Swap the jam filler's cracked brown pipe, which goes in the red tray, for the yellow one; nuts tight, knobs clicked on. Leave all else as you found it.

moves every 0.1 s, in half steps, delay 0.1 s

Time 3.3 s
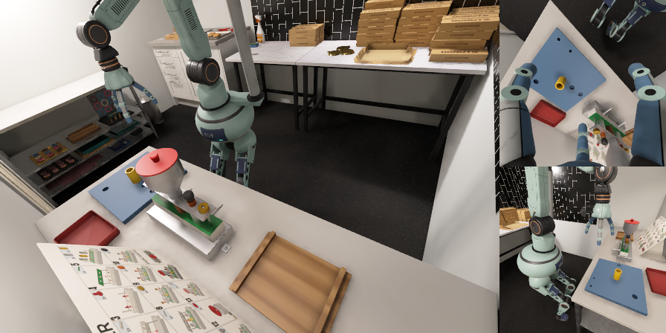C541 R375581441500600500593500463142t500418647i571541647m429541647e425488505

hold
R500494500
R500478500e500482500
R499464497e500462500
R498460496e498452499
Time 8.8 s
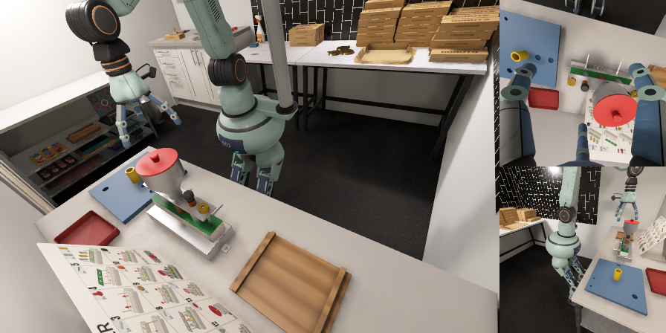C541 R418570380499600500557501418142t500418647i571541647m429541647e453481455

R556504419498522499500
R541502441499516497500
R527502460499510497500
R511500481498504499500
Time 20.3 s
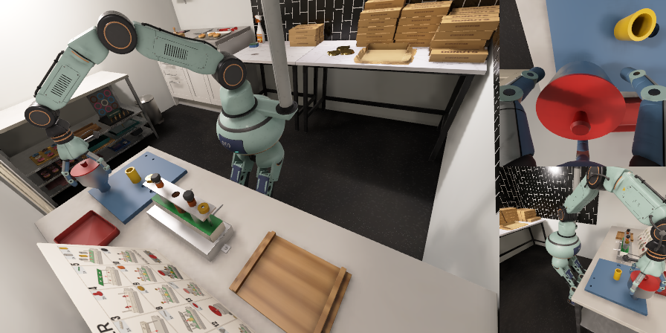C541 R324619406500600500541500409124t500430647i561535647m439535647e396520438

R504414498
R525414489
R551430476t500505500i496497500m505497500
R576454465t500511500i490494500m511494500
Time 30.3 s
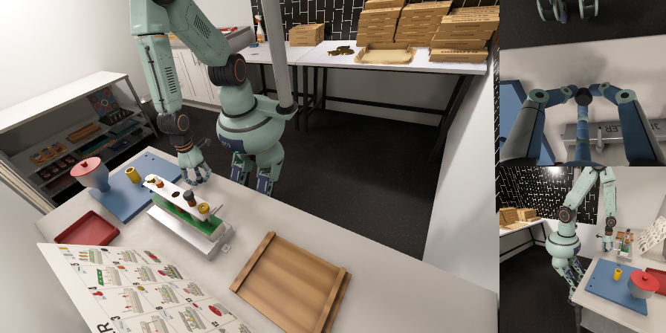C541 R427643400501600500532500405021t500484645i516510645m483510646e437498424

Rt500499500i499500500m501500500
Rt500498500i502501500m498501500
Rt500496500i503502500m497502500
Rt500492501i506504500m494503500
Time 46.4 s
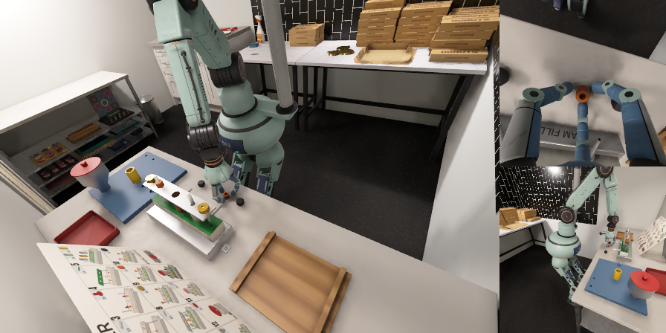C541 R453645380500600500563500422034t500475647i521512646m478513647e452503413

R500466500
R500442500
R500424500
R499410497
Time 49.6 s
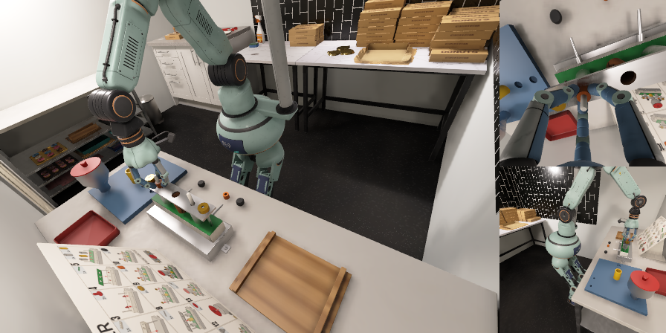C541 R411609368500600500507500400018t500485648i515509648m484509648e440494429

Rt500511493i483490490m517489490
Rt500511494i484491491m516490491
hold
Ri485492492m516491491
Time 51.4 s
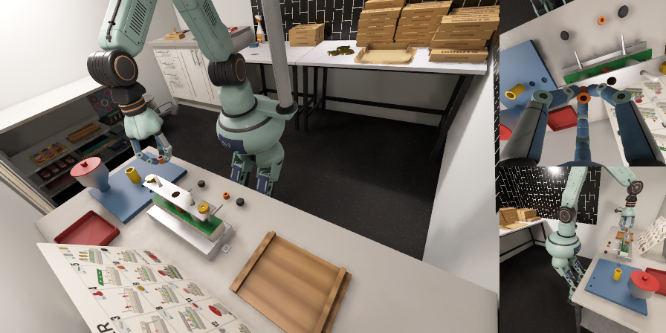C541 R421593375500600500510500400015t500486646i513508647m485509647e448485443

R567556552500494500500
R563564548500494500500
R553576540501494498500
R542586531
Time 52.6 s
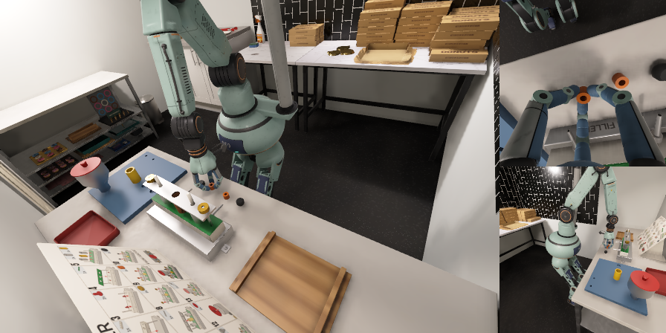C541 R440643390500600500515500401015t500486646i513508646m485508647e445498421

R500512500t500503499i496498498m505498498
R500504500t500499500i501501500m499500500
Rt500497500i502502500m497501500
Rt500495500i504502500m496502500
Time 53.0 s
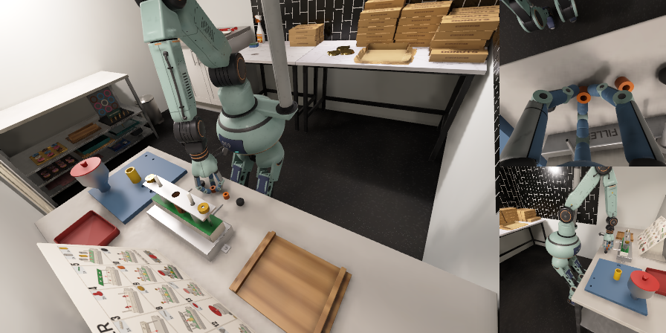C541 R440645390500600500515500401018t500485647i515509647m483509647e444501417

Rt500490499i508504499m493504499
Rt500492500i506503500m495503500
Rm497502500
Rm500501500
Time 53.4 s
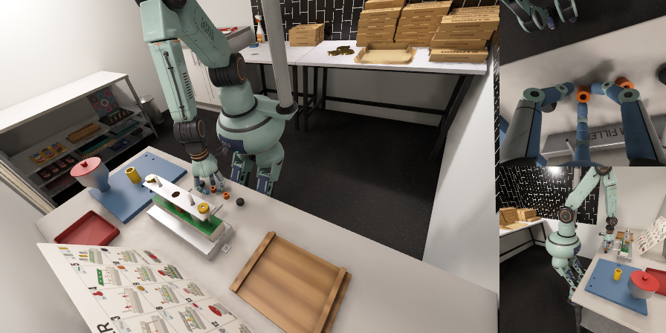C541 R440645390500600500515500401033t500475646i521513646m478512647e444501417

Ri501500500
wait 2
R500484500
R498466499
R500446500
R500428500
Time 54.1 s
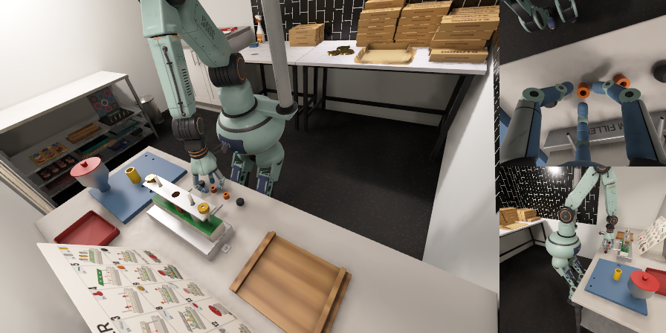C541 R440642390500600500515500401035t500475647i522513647m478513647e445498420

R498412499
R497402498
R491398495
R482402492
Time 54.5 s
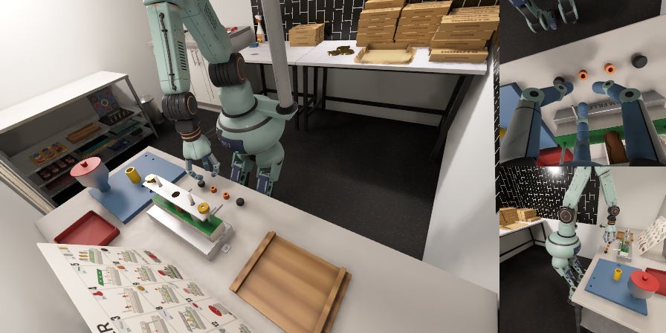C541 R440623390500600499515499401035t500475647i522513647m478513647e449488436

R463410484502496501500
R446422478502494501500t500498500i502501500m498501500
R428434473500494500500
R419450468500492500500
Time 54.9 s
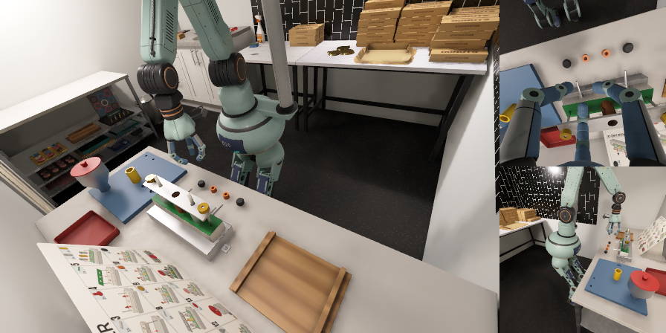C541 R432603387500600500517500402035t500474647i522513647m478513647e452483449

R413458464502492501500
R410462464502492501500
R410464464500492500500
R416472466499492502500
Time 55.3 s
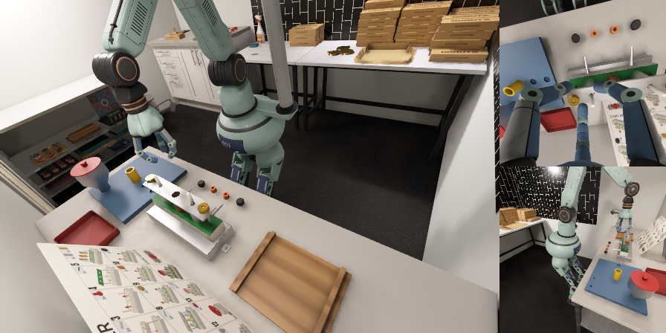C541 R414593380501600500523500403039t500473647i524514647m476514647e447485445

R444506477
R474540490
R492548498
R500542500
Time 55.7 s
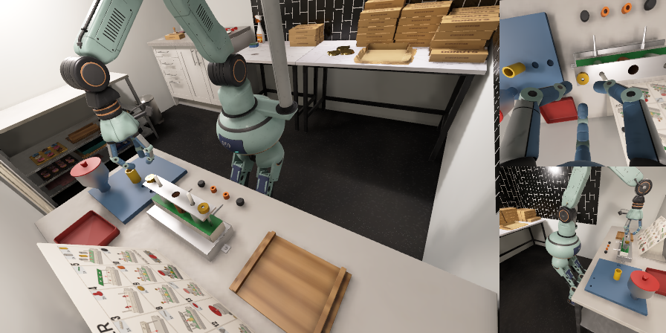C541 R401593375500600500527500404039t500473647i524514647m476514647e441489439

R502538501
R502540501500498500500
R501540498
R501536498500500500500
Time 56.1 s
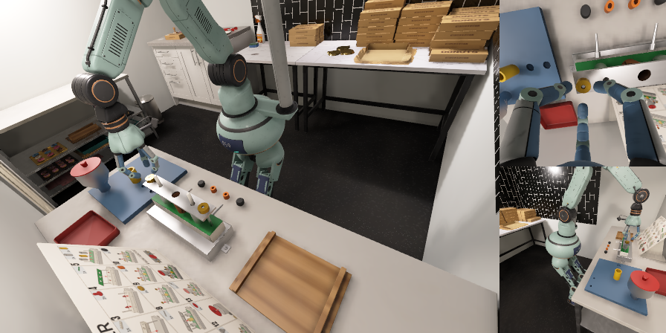C541 R401602375500600500527500404039t500473647i524514647m476514647e439491435

R500528500
R500520500
R500512500
R500504500
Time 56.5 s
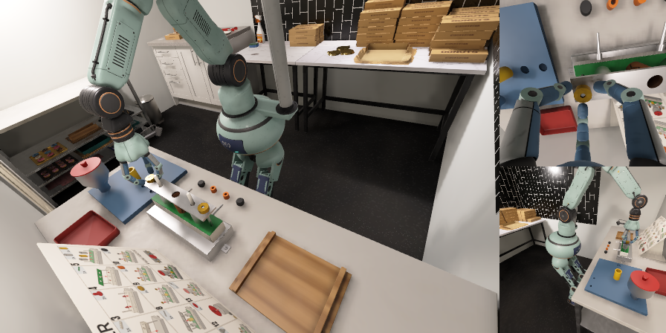C541 R401609374500600500527500404039t500473647i524514647m476514647e437493432

hold
Rt500505500i496497500m505497500
hold
Rt500505500i496498500
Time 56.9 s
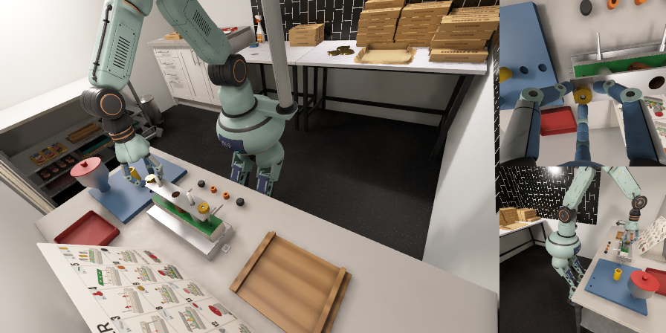C541 R401609374500600500527500404035t500475647i522513647m478513647e437493432

Rt500505500i495498500m501499500
Rt500505500i496498500
Rt500505500i496497500
Rt500499500i495497500
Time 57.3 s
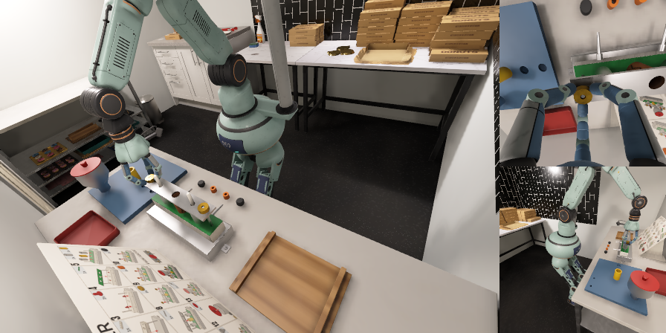C541 R401609374500600500527500404027t500480647i518510647m479512647e437493432

Rt500505498i494497497m507496497
Rt500513493i485491491m518490491
Rt500517491i482489488m521488488
Rt500516492m520489489
Rt500515493
hold
Ri482489489m520489489
hold
R500498500500494500500t500517492i481489488m521488488
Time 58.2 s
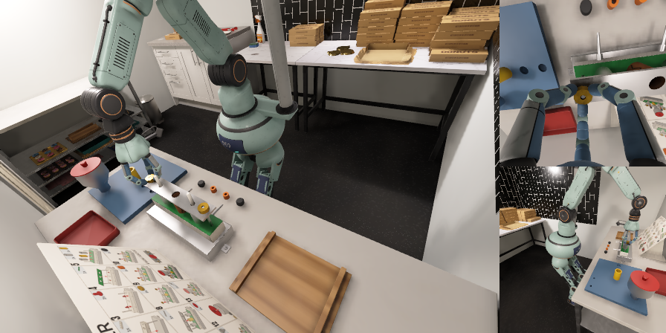C541 R401609374500600500527500404023t500482646i516509646m481511646e437493432

R500498500500464500500i480488488m522488488
R500498500500430500500i480488487
R500498500500416500500t500518491i479487487m523488487
R500498500500412500500
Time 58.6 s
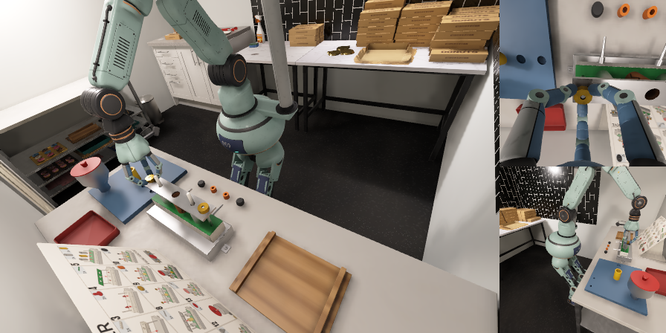C541 R401609374500600500552500414023t500482646i515509646m481510646e437493432

R500498500500412500500t500520489i477486484m526486484
R500498500500412500500t500521489i476486484m527486484
R500498500500412500500
R502498501500418500500
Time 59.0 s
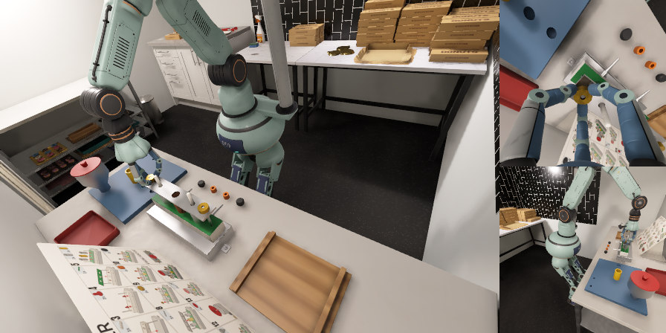C541 R401609374500600500593500464022t500482646i515509646m481510646e437493432

R502498501500450500500
R502498501501482498500
hold
R503498502500500500500
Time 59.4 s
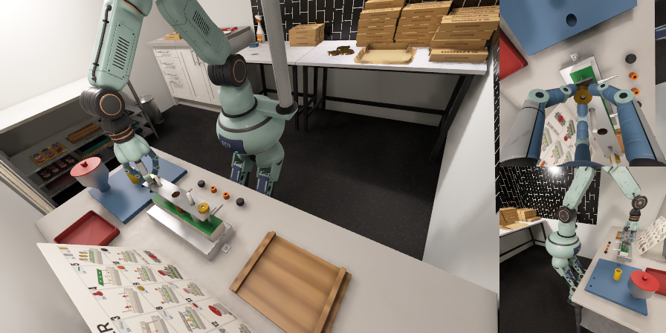C541 R401609374500600500600500503022t500482646i515509646m481510646e437493432

hold
hold
R502500501500500500500
hold
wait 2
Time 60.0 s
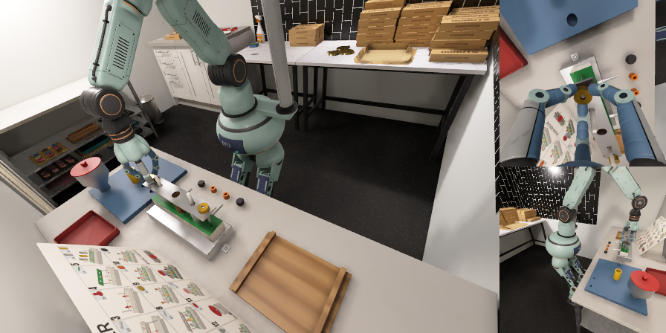C541 R401609374500600500600500504022t500482646i515509646m481510646e437493432

R500500500500500500500
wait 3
Rt500520489i477486484m525486485
Rt500510496i488493494m513493494
Rt500499500i500500501m500500501
Rt500498500i502501500m498501500
Rt500496500i503502500m497502500
Rt500496499i503502499m497502499
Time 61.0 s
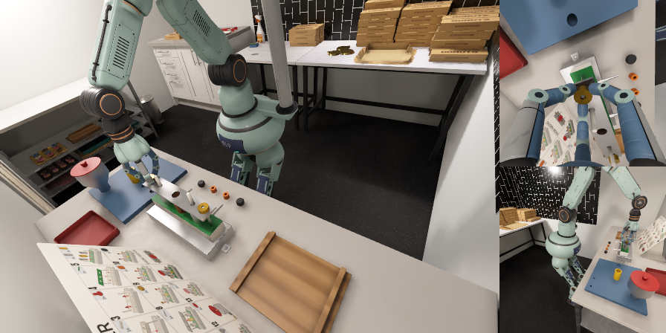C541 R401609374500600500600500504025t500480647i517509647m480511647e437493432

Rt500497500
Rt500498500i503502500m499500500
Rt500498500m501500500
R501488498m501500500
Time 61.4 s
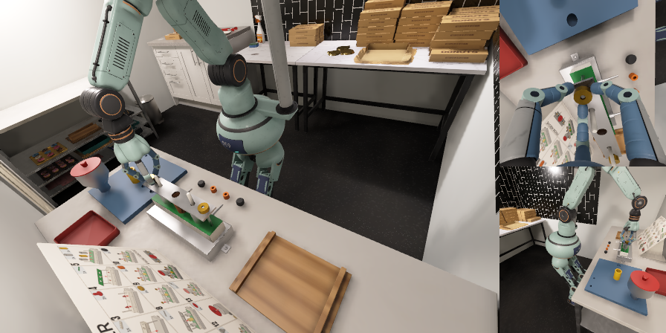C541 R401609374500600500600500504033t500476646i520511646m477513646e437493432

R503472499501502498500t500500501i500500501
R503470499500530500500t500511500i490495500m510494500
R500482500500574500500t500511500i490494500
R498494499500602500500t500508500i495497500m510494500
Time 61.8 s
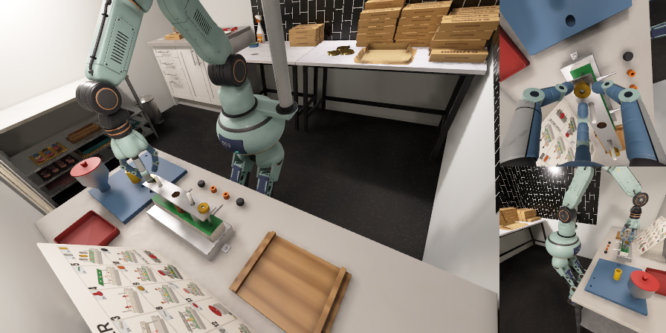C541 R401605374500600500600500495031t500477647i520511647m479512646e438492434

R497500501500610500500t500504500i496497500m504497500
R500500500500610500500t500502499i496498498m502498498
R502500501500612500500t500507497i490494495m507496496
R500500500500610500500t500503499i496498498m504498498
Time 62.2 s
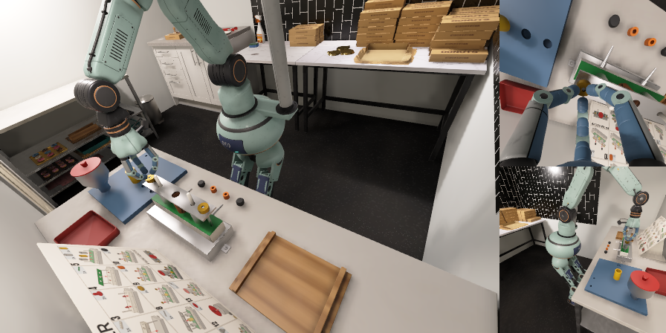C541 R401604374500600500566500425012t500486646i512507647m488507646e438492434

R500500500500612500500t500506497i493496496m509495496
R500500500500612500500t500508496i490494494m512493494
R500500500500610500500t500497501i504502502m496502502
R500500500500612500500t500496502i505503503m495503503
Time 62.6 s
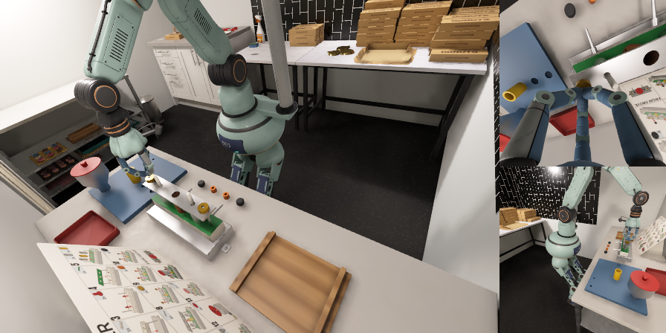C541 R401604374500600500489500401000t500491644i506503643m494503643e438492434

R500500500500612500500t500496502
R500500500500612500500
R500500500500612500500t500499501i501501501m499501501
R500500500500610500500
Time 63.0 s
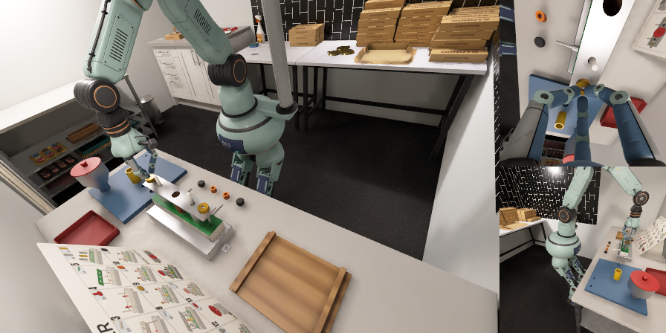C541 R401604374500600500418500442009t500487646i511506646m489506646e438492434

R500500500500608500500
R500500500500612500500
R500500500499610502500
R500500500499612502500
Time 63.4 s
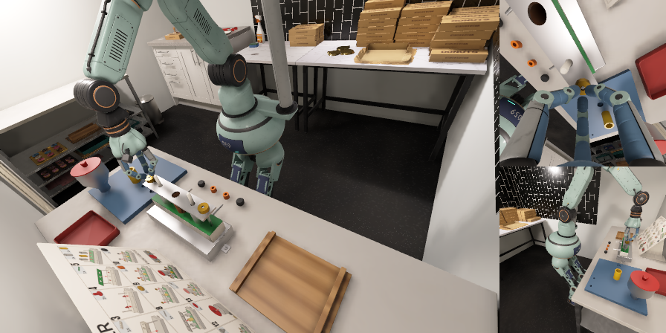C541 R401604374500600500402500521010t500487647i511506647m489506647e438492434

R500500500500612500500
R500500500500582500500
R500500500500538500500
hold
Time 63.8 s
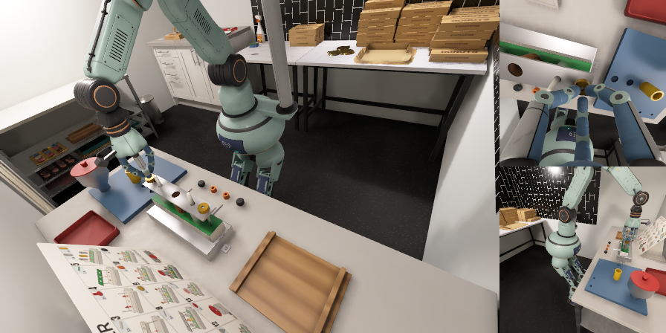C541 R401604374500600500443500582010t500487647i511506647m489506647e438492434

hold
R500514500
R500524500500492500500
R500518500500450500500
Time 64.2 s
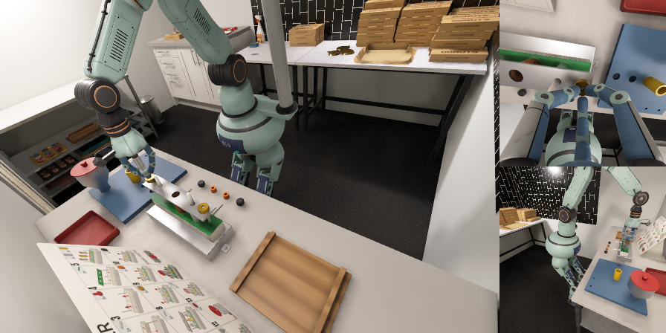C541 R401605374500600500447500585010t500487647i511506647m489506647e438492434

R500512500500404500500
R500512500500382500500
R500512500502378501500
R500512500503378499500
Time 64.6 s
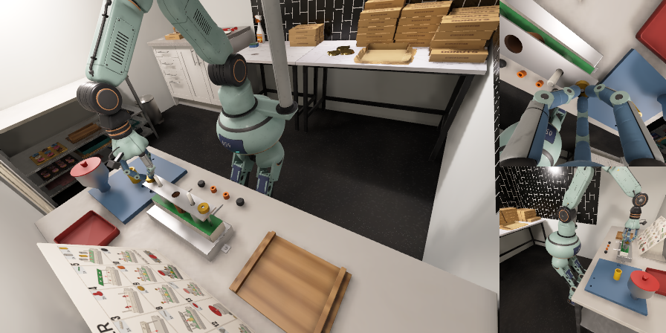C541 R401606374500600499409500542010t500487646i511507646m489506646e438492433

R500512500501378498500
R502512501501378498500
R502512501500380500500
R502512501500378500500
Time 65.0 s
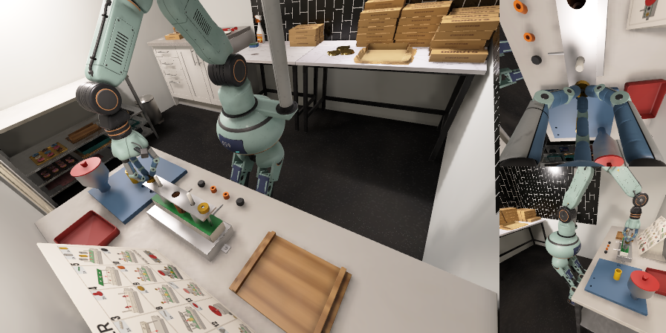C541 R401606374500600500411500454010t500487646i511507646m489506646e437492433

R502512501503378499500t500499501
R501512503503378499500
R501512503501378498500i501499501
R501512503501380498500m501500501
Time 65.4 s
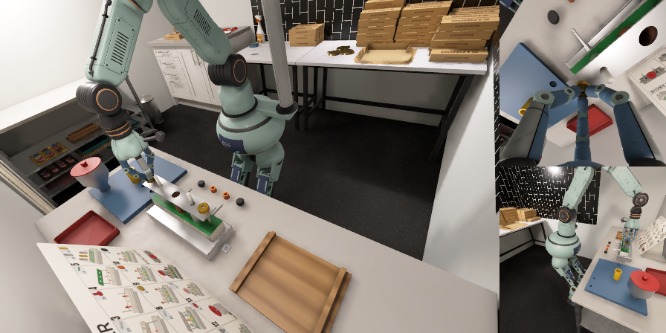C541 R401606374500600500481500402010t500488646i511507646m489507646e438492433

R501512503502378501500
R501512503502380501500t500498501i501498501
R501512503503376499500
R500512504503378499500
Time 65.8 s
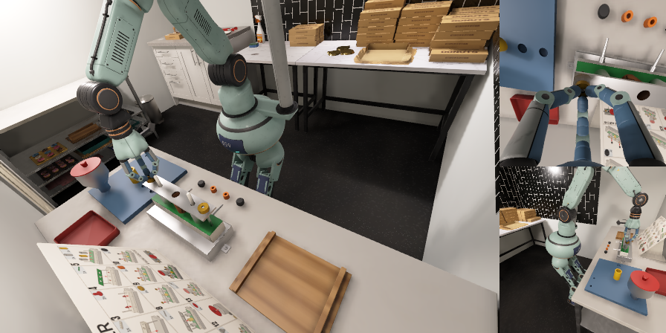C541 R401606374499600499565500424010t500488647i511507647m489506647e438492433

R500512504501380498500t500498501
R498512503501380498500
R498512503502378501500m501501500
R498512503502376501500i502498500
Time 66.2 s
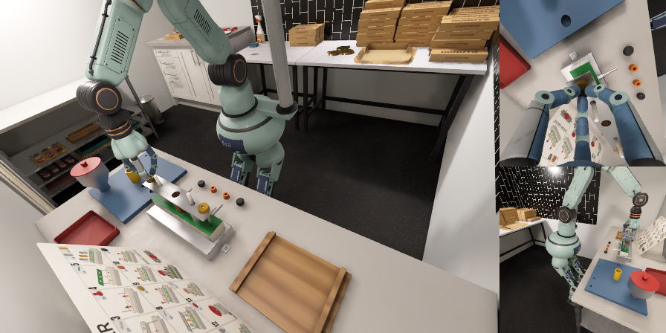C541 R401606374500600499600500503009t500487647i511507647m488506647e438492433

R498510503500386500500
R498500503500428500500
R499488502502482501500m502501500
R498486499502544501500i500501500m501501500
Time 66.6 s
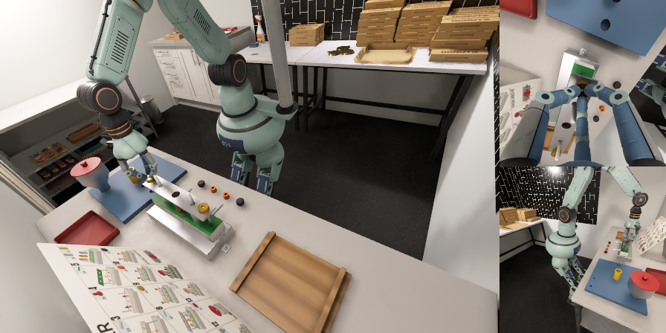C541 R401606374500600499571500570010t500487647i512505647m488506647e438492434

R498492499500594500500t500501499
R499500502500614500500i499502500m499499500
R500500500500620500500
R500500500500620500500
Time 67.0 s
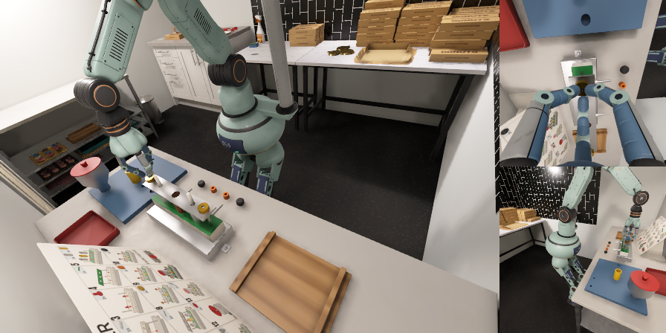C541 R401604374500600500598500521010t500487647i512506647m490507647e438492434

R500500500500620500500
R500502500500620500500
R500502500500620500500
R500500500500618500500
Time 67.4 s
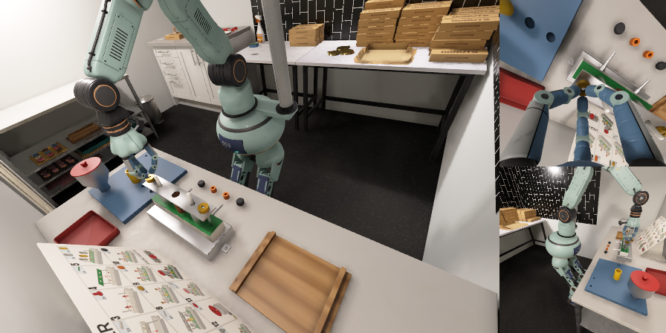C541 R401604374500600500577500436010t500487646i511507647m489506647e438492434

R500500500500618500500
R500500500500618500500
R500500500500618500500
R500500500500618500500
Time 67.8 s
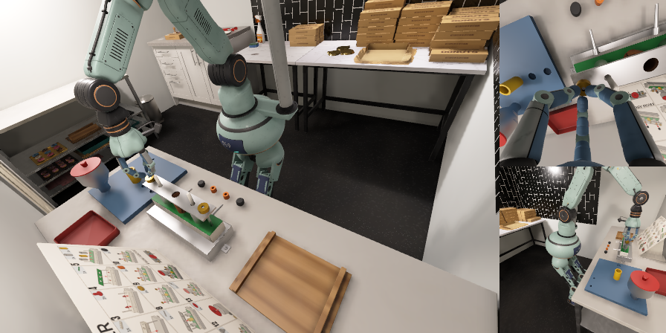C541 R401604374500600500498500400010t500487646i511507647m489506647e438492434

R500500500500618500500
R500500500500620500500
R500500500500620500500
R500500500500620500500
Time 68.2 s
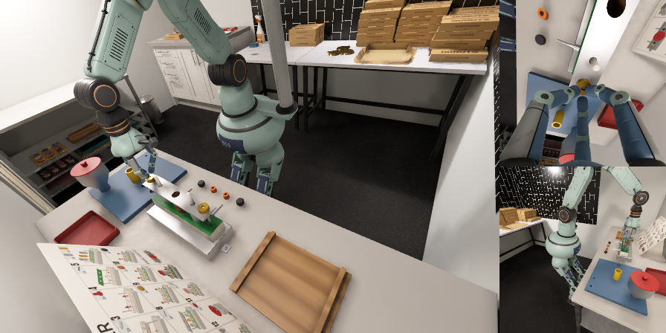C541 R401604374500600500421500439010t500487646i511507647m489506647e438492434

R500500500500618500500
R500500500500620500500
R500500500500618500500
R500500500499618502500
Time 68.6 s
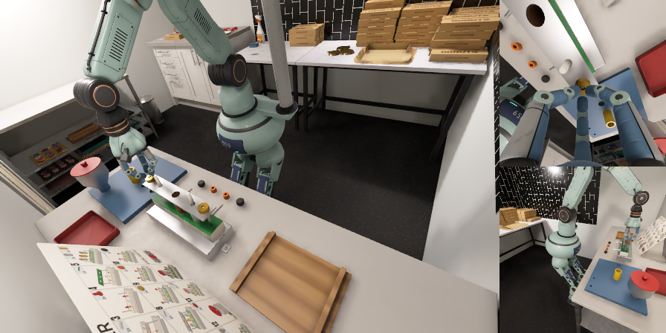C541 R401604374500600500403500525010t500487646i511507647m489506647e438492434

R500504500499612502500
R500514500500568500500
R500522500500516500500
R500516500500454500500
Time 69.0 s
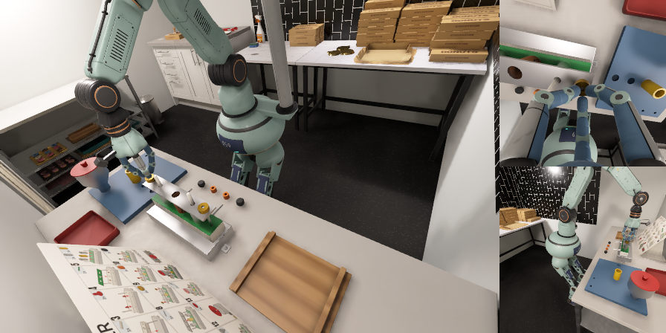C541 R401605374500600500445500583010t500487646i511507647m489506647e438492434

R500512500500404500500
R500512500501382498500m500501500
R500510500501380498500
R502510501500380500500i501499501
